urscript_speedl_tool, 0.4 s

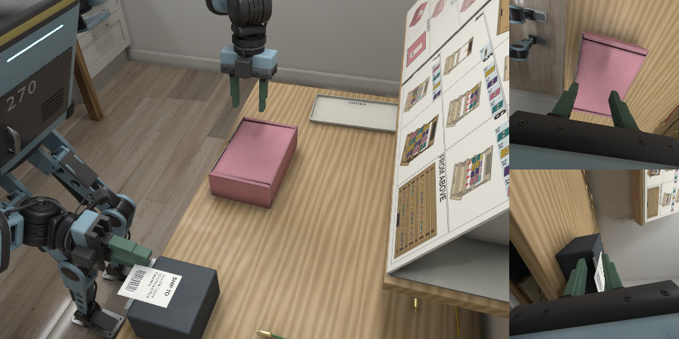R -213 606 419, 94 17 -30, 17 -99 -5, 26. L -29 522 769, -4 99 -13, 95 0 -32, 51. Base. Camera 682, -2 69 73, 100 3 0

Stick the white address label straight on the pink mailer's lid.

speedl(in_tool([-0.087, -0.005, -0.019, 0.00, 0.00, 0.00]), a=5) # right
rq_move(196) # right
speedl(in_tool([0.000, 0.000, 0.000, 0.00, 0.00, 0.00]), a=5) # left
rq_move(137) # left
set_base([0.000, 0.000, 0.000])
